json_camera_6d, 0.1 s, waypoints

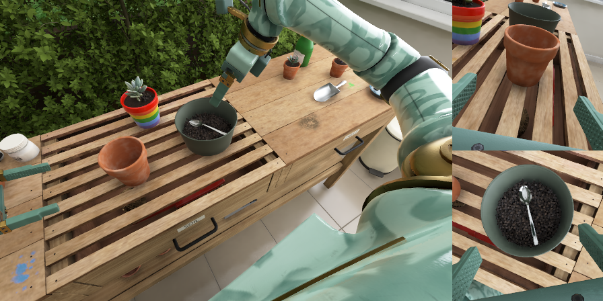R 2 -152 477, -40 40 83, 42 -72 55, 110. L -389 80 440, 78 -26 57, 57 66 -49, 110. Camera 499, 0 -61 -79
{"right": {"position": [0.002, -0.152, 0.477], "rotation": [-0.813, -0.570, -0.117, 0.424, -0.718, 0.552], "gripper": 0.110}, "left": {"position": [-0.389, 0.080, 0.440], "rotation": [0.242, -0.707, -0.664, 0.575, 0.656, -0.489], "gripper": 0.110}}

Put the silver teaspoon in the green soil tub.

{"done": true}
